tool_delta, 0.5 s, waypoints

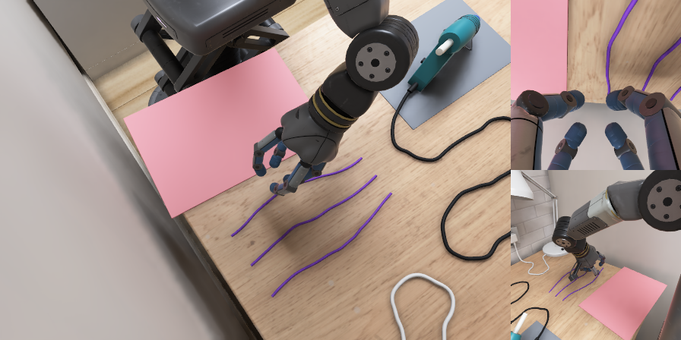R 28 556 181, -46 83 -32, 0 -36 -93, 30, tips 0 -22 123, 21 0 123, 0 21 123, -21 0 123. Camera 1515, 0 95 32, 100 0 0

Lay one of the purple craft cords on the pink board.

R523493531494486517502t500500500i501500501m500501501r499500501
